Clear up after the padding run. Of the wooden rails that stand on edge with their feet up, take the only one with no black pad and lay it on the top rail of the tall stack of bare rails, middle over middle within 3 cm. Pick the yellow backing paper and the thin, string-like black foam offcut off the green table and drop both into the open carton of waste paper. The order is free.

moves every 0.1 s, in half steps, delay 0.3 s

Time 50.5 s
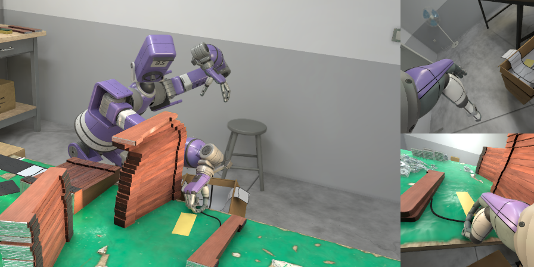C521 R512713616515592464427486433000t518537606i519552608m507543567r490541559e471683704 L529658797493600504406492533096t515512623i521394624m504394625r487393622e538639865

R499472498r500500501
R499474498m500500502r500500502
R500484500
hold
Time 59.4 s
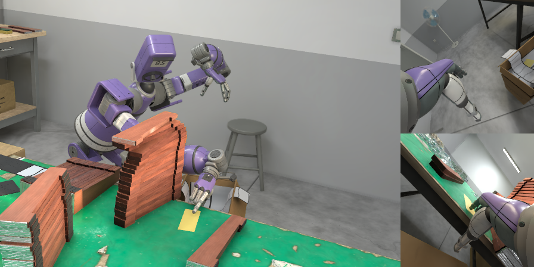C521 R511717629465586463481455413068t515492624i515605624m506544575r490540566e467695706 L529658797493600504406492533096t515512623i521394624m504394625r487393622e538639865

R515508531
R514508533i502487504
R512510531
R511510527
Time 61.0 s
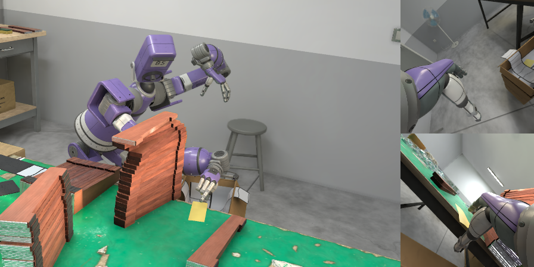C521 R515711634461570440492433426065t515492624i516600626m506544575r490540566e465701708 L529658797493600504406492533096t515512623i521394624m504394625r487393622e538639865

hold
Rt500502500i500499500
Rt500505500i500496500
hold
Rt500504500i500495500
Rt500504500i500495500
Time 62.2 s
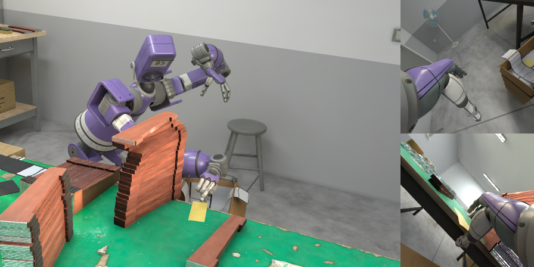C521 R515711632461567437494430429049t515503625i515590626m506544575r490540566e464701707 L529658797493600504406492533096t515512623i521394624m504394625r487393622e538639865

Rt500504500i500496500
Rt500504500i500496500
Rt500504500i500496500
Rt500503500i500495500
Rt500503500i500495500
Rt500503500i500495500
Rt500504500i500495500
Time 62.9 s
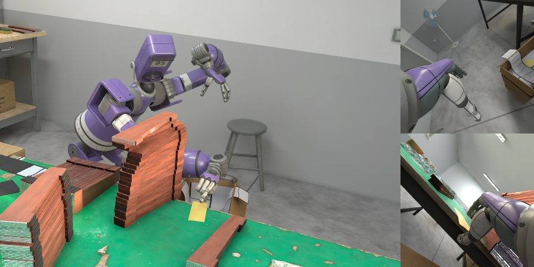C521 R515711632461567437494430429037t515510625i515581626m506544575r490540566e464701707 L529658797493600504406492533096t515512623i521394624m504394625r487393622e538639865

Rt500504500i500495500
Rt500504500i500494500
Rt500504500i500494500
Rt500505500i500494500
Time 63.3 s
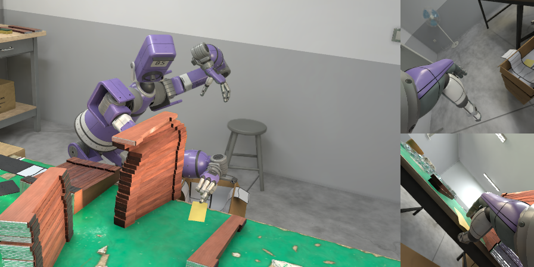C521 R515711632461567437494430429030t515514625i515575626m506544575r490540566e464701707 L529658797493600504406492533096t515512623i521394624m504394625r487393622e538639865

Rt500505500i500494500
Rt500505500i500494500
Rt500505500i500494500
Rt500505500i500494500
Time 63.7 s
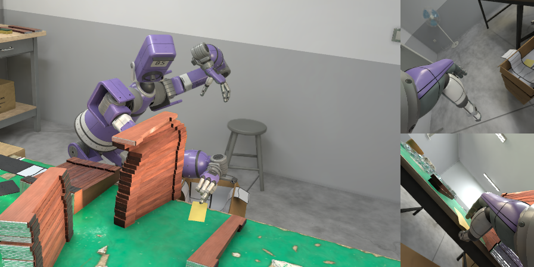C521 R515711632461567437494430429021t515519625i515568626m506543575r490540566e464701707 L529658797493600504406492533096t515512623i521394624m504394625r487393622e538639865

Rt500505500i501494500
Rt500505500i501494500
Rt500506500i501494500
Rt500506500i501494500
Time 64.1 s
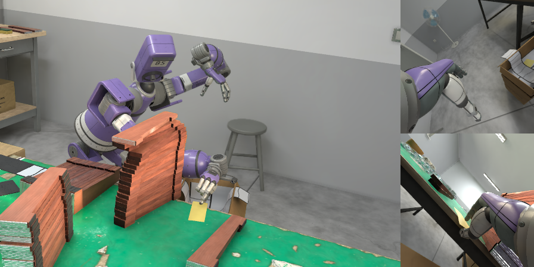C521 R515711632461567437494430429012t515525625i516561626m506544575r490540566e464701707 L529658797493600504406492533096t515512623i521394624m504394625r487393622e538639865

Rt500506500i501493499
Rt500506499i501493498
Rt499506499i500494498
Rt500506500
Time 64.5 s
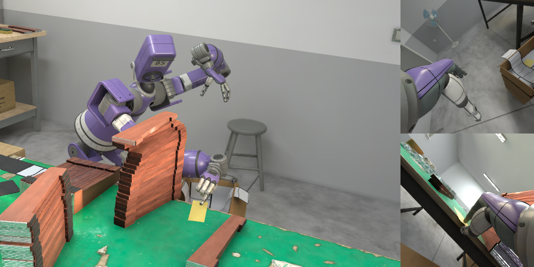C521 R515711632461567437494430429002t515532625i517554626m506544575r490540566e464701707 L529658797493600504406492533096t515512623i521394624m504394625r487393622e538639865

hold
Rt500507500
Rt500509499
Rt500510499
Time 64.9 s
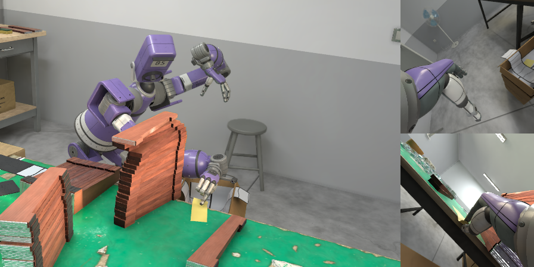C521 R515711632461567437494430429000t515536625i517550625m506544575r490540566e464701707 L529658797493600504406492533096t515512623i521394624m504394625r487393622e538639865

Rt501510497i501494498m500500499
Rt503523490i504480491m500500497r500500498
Rt505534482i507468482r500500497
Rt505539479i507465479m500500497
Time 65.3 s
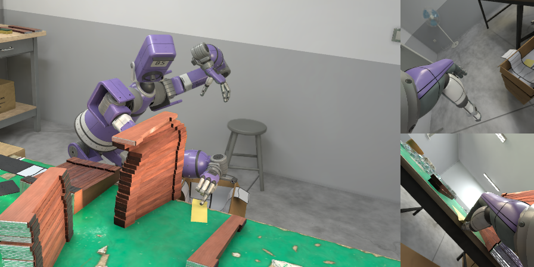C521 R515711632461567437494430429000t514539626i516552626m506544575r490540566e464701707 L529658797493600504406492533096t515512623i521394624m504394625r487393622e538639865

Rm500500497r500500497
Rm500500497r500500497
Ri507466480m500500497
Rm500500497r500500497
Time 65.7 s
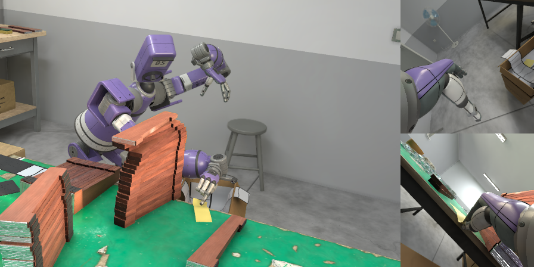C521 R515711632461567437494430429000t515539625i517551625m506544571r490540563e464701707 L529658797493600504406492533096t515512623i521394624m504394625r487393622e538639865

R501500502m500500497
R503498510m500500497r500501497
R509496521m500500497
R514496530
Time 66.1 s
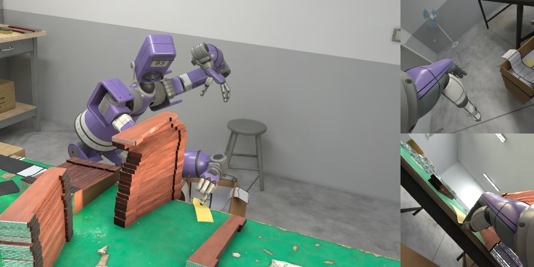C521 R515711632461567437494430429000t515539626i517550625m506544567r490540559e464701707 L529658797493600504406492533096t515512623i521394624m504394625r487393622e538639865

R515494531m500501498r500501499
R515494531
R514496527r499501499
R508498516r499501499
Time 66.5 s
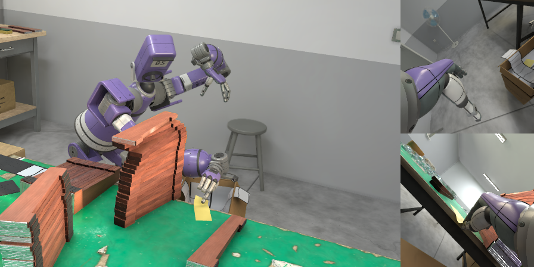C521 R517710637461567437494430429000t515539626i517550625m506544564r490541557e466702709 L529658797493600504406492533096t515512623i521394624m504394625r487393622e538639865

hold
hold
R500500500
hold
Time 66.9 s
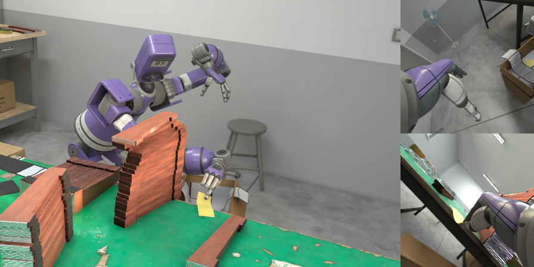C521 R519709641461567437494430429000t515539626i517550625m506545563r489543556e467702711 L529658797493600504406492533096t515512623i521394624m504394625r487393622e538639865

R498500507500498497500
R493500516502496496500
R485500533505490491500
R479498550511484486500
R473498565513478481500
R470498574515476480500e448566522
